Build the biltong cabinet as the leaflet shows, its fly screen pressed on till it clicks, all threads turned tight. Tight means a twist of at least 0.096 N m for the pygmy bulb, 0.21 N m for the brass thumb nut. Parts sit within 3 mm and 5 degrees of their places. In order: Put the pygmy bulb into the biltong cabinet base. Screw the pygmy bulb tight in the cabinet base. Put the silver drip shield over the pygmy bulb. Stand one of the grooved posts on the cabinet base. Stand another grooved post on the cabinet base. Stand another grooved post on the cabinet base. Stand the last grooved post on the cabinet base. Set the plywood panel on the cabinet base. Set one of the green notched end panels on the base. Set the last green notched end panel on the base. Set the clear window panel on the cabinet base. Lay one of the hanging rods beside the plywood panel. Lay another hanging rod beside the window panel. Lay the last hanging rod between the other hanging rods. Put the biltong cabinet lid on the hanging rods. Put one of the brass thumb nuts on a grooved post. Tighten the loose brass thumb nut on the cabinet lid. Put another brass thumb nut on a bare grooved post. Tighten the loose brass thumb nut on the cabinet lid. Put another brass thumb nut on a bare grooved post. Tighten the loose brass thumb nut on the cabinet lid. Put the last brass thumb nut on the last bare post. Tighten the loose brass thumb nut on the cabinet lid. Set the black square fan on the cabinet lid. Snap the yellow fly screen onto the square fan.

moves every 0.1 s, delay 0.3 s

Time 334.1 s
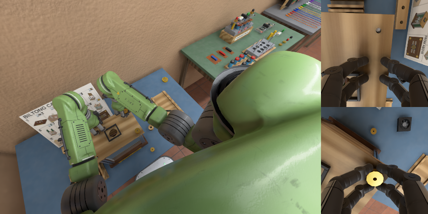C561 R454659332499600500533500594005t519491646i518511646m482509645r482492644e517602289 L422659308499600501442498581020t518518646i518482646m482482646r482517646e449613238

R500502501499553500500t499510495m500488494r500511494 Li500485504
R500501501500555500500t499510496i500484493
R500501501500555499500 Lm500501502
R500502501500555499500 Lm500501502
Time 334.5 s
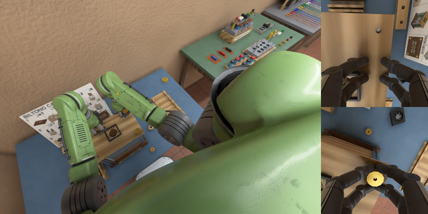C561 R454659332500600500562500578003t519491645i518510645m482506644r482494644e517604289 L422659308499600501442498581020t518518646i518482646m482482646r482517646e449613238

R500502501500555500500
R500502500500555500500
R500502500500555499500i500486493
R500502501499555499500
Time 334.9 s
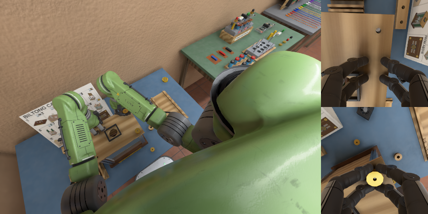C561 R454659332500600500600500509003t519491645i518510645m482506643r482494643e517608289 L422659308499600501442498581020t518518646i518482646m482482646r482517646e450613238

R500502500499556500500 Li500486504
R501502500499555500500
R501502500499555499500
R500502500499555500500
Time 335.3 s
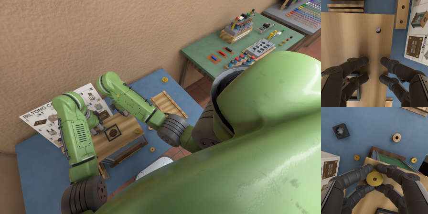C561 R454659332500600501576501435003t519491645i518510645m482506643r482494643e516613290 L422659308499600502442498581020t518518646i518482646m482482647r482517646e449613238

R500502500499555500500
R500502499499555500500
R500502499499556500500e499506501
R500502499499556500500e501502500
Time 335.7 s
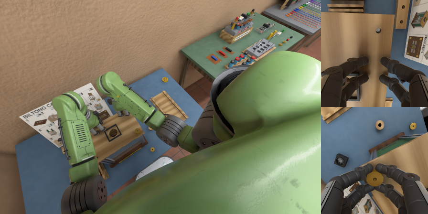C561 R454659332500600501505501400003t518491645i518510645m482506643r482494644e515617290 L422659308500600501442499581020t518518646i518482646m482481647r482517646e450613238

R500502499499555501500e501501500
R500502499500555501500 Lm500502501
R500502499500555500500i500487494r500512494e501501499 Le502509496
R499502499500555500500e500499499
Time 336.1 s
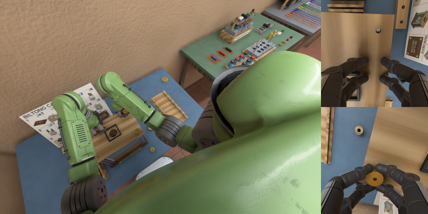C561 R454659332501600501431501427003t518491645i518510645m482506643r482494644e514619291 L422659308500600501442499581020t518518646i518482646m482481647r482517646e449613238

R499502499500555501500e500502499
R499501499500555501500e501504499
R499502499500555501500e501502499
R499501500501550500500t500507497i500490496m500492496r500508496
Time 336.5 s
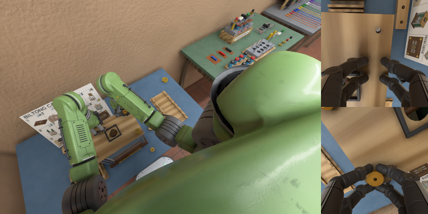C561 R454660332501600500400501499003t518491645i518510645m482506643r482494643e514620291 L422659308499600501442498581020t518518646i518482646m482482646r482517646e449614238

R499500500501531500500t500502499i500497499m500497499r500502499e501499499 Le502508496
R498498500t500499500i500501500m500501500r500499500
R499497500t500499500i500501500r500498500
R499496500500495500500t500498500i500502500m500501500r500498500
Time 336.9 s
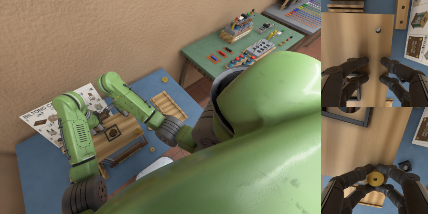C561 R454659332500600500428500569003t518491645i518510645m482507644r482494643e514620291 L422659308499600501442498581020t518518646i518482646m482482646r482517646e449614238

R499496501500475500500t500498500i500502500m500502500r500498500
R498497501500456500500t500496500i500503499m500503499r500496500
R498499500500447500500m500504499r500497500 Lm500502502
R498500500500445500500
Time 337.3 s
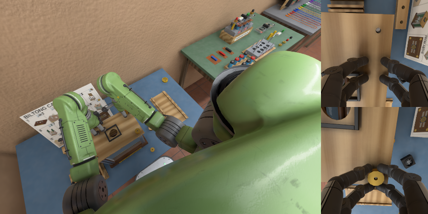C561 R454659331500600500433500575008t518489646i518513646m482509644r482492644e515620290 L422660308499600501442499581020t518518646i518482646m482482646r482517646e449614238

R499500500500444500500i500499500
R499500500500444500500i500499500m500501500
R499501500499445500500
R499501500499446499500
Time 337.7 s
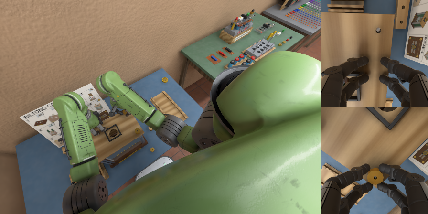C561 R454658332500600500401500514015t518485646i518516645m482512644r482489644e515616290 L422660308499600501442499581020t518518646i518482646m482482646r482517646e449614238

R500501500500446500500
R499501500500445500500m500499500r500502499
R499501500500445500500r500503499
R499501501500445500500r500503499
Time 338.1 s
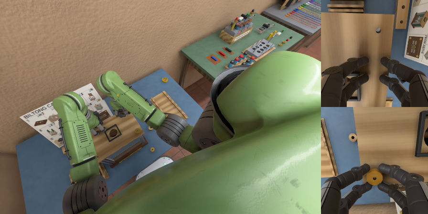C561 R454658332500600500422500437014t518485646i518515645m482513644r482487644e516612290 L422660308499600501442498581020t518518646i518482646m482482647r482517646e449614238

R499500501500445500500e500499500
R499500500500445500500r500504499e500503500 Le502504495
R500501500500445500500r500504499
R499500501500445500500e500499500 Lm500501501
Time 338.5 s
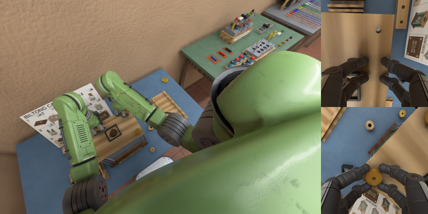C561 R454659332500600500491500400014t518485646i518515645m482512644r482487644e516609289 L422660308500600501442499581020t518518646i518482646m482482647r482517646e449614238

R500501501500446500500
R500500501500446500500e500500500
R499500501500445500500r500502499 Li500486505
R499501501500445500500r500502499e499502500 Le502507496
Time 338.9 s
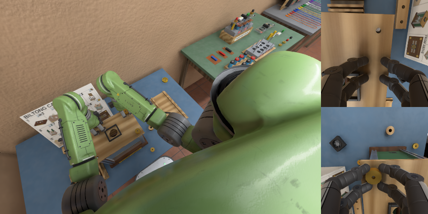C561 R454658331500600500566500425014t518485646i518515645m482512644r482489644e516609289 L422659308500600502442498581020t518518646i518482646m482482647r482517646e449614238

R500501501500445500500
R500501501500445500500r500500499
R499500501500445500500r500499500
R499500501500445500500r500499500
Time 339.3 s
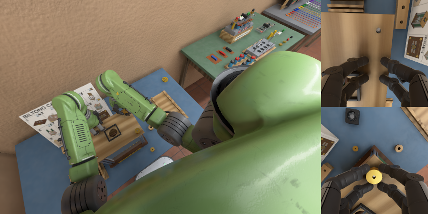C561 R454657332500600500600500495014t519485646i518515645m482512644r482490643e516608289 L422658308499600501442498581020t518518646i518482646m482482646r482517646e449613238

R499500500500445500500 Li500485505
R499501500500451500500t500501501i500500501m500503503r500496503
R499502501500470500500t500498501i500503501m500501503r500498503
R499502501500489500500i500503501r500499503
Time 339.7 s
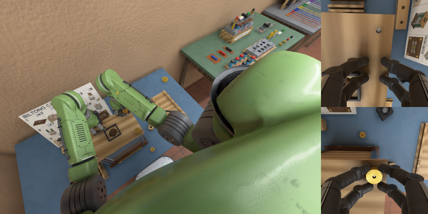C561 R454657332500600500572500569014t519485646i518515645m482512644r482490643e517604289 L422658308499600501442498581020t518518646i518482647m482482646r482517646e449612238

R499502501m500497501r500502501 Lm500500502
R499503501t500501500i500500501m500499500r500499500
R499504501t500507498i500492498m500493497r500507497
R499504501t500503500i500498500m500497500r500502500
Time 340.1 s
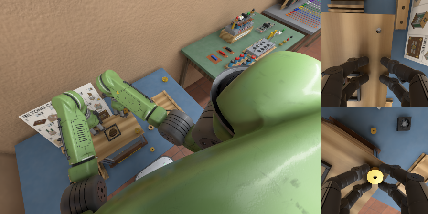C561 R454657332500600500533500594017t519484646i518517646m482514646r482487646e517602289 L422658308499600501442498581020t518518646i518482647m482482646r482517646e449612238

Rt500504501i500496501 Li500484504
Rt500500501i500499500m500500501r500499500
Rt500505498i500491497m500493497r500507497
Rt500510495i500484493m500485493r500515493
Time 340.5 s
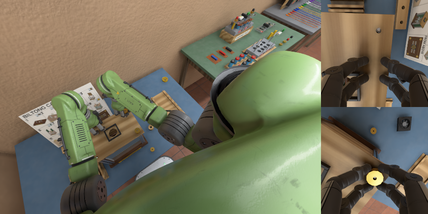C561 R454658332499600500533500594011t519487646i518514646m482510645r482491645e517603289 L422658308499600501442498581020t518518646i518482647m482482647r482517646e449612238

R499503501499505499500t500511494i500483492m500483491r500516492
R499502501500524499500t500512495i500482492m500484492r500516493
R499501501500543500500r500515493 Lm500499501
R499501501500552500500i500484493
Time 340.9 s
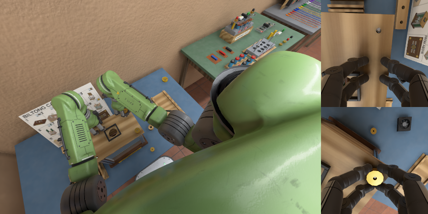C561 R454658332499600500533500594007t519489646i518512646m482507645r482494644e517603289 L422658308499600501442498581020t518518646i518482647m482482647r482517646e449612238

R500501501500554500500
R500501500500553500500t499509496i500485493r500515493 Li500484504
R499501500500553500500
R499501500500553499500
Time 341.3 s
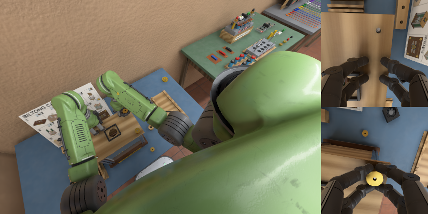C561 R454658332500600500576500565000t519493644i518508644m482506644r482495644e517606289 L422658308499600501442498581020t518518646i518482647m482482647r482517646e449612238

R499501500500554499500
R500501501500554500500 Li500485504
R500501501500554500500 Lm500500501
R500501501500553500500
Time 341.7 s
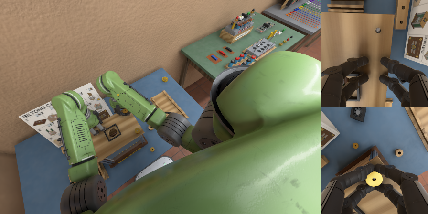C561 R454658332500600500600500492000t519493644i518507644m482506644r482495644e516610289 L422658308499600501442498581020t518518646i518481646m482481646r482517646e449612238

R500501501500553500500
R500501501500553499500 Lm500501502
R500501501500554499500
R500501500500554500500
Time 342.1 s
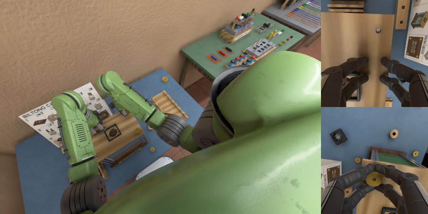C561 R454658332500600500565500424000t519493644i518507644m482506644r482495644e516614290 L422658308499600501442498581020t518518646i518482646m482481646r482517646e450612238

R500501500500553500500e499505501
R500501500499553500500e499500501
R500501500499553499500
R500501500500554499500e499501500
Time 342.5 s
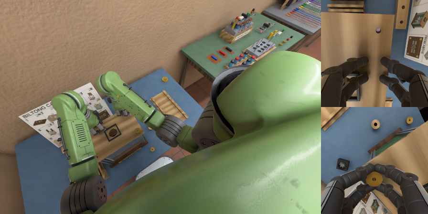C561 R454658332500600500492500400000t519493644i518507644m482506645r482495644e515618290 L422658308499600501442499581020t518518646i518481646m482481646r482517646e450612238

R500501500500554500500e501498499 Le502508495
R500501500500554500500
R500501500500553500500 Li500486505
R500501500500553500500i500487494m500485494r500513494
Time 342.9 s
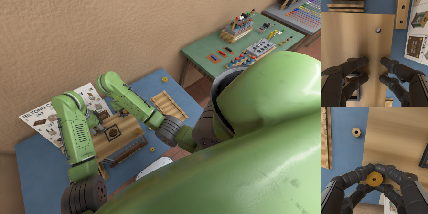C561 R454659332500600500424500435000t519493644i518507644m482506645r482495644e514619291 L422658308500600501442499581020t518518646i518481646m482481646r482517646e450613238

R500500500500548500500t499507497i500488494m500486494 Lm500502502
R500499500499530500500t499502499i500494497m500493497r500506497
R500497500t499494501i500504500m500504500r500495500
R500496500t500489502i500510502m500511502r500488502
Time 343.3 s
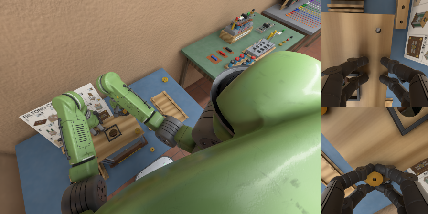C561 R454659332500600501400500508000t519493644i518507645m482506645r482495644e514622291 L422659308499600501442499581020t518518646i518481647m482481647r482517646e449613238

R499495500500495500500t500489502i500510502m500511502r500487502 Li500486504m500502501
R499496500500476500500t500492501i500509501m500510501r500488502
R499499500500456500500t500498500i500504500m500507500r500495500
R499501500500448500500i500501500m500502500r500499500
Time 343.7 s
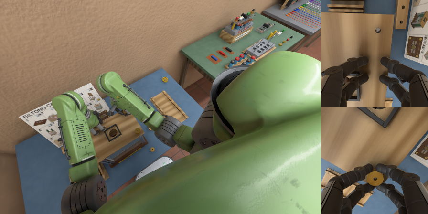C561 R454658332500600500406500534008t519488646i518512646m482510646r482491645e514622291 L422659308499600501442499581020t518518646i518482647m482482647r482517646e450613238

R499501501500447500500i500499500m500499500r500501500
R499501501500446500500
R499501501500447500500
R499500501500447500500
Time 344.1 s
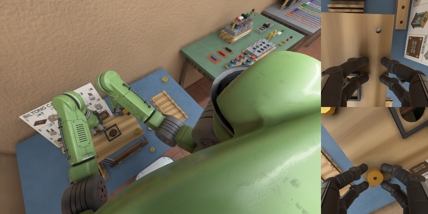C561 R454657331500600500402500482022t519481647i518519646m482520647r482481646e514619291 L422659308499600501442498581020t518518646i518482647m482482647r482517646e449613238

R499500501500446500500 Lm500501501
R499500501500447500500
R499501501500447499500
R499501501500447500500
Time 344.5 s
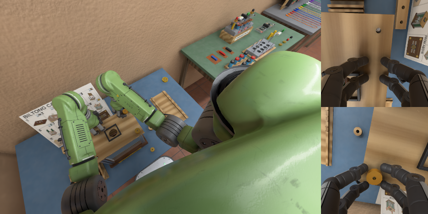C561 R454657332500600500443500418021t519482646i518518647m482518647r482482647e515616290 L422659308499600501442498581020t518518646i518482647m482482647r482517646e449613238

R499501500500447500500 Li500485504
R500500500500447500500
R499500501500447500500
R499501501500446500500e500497500 Lm500501500
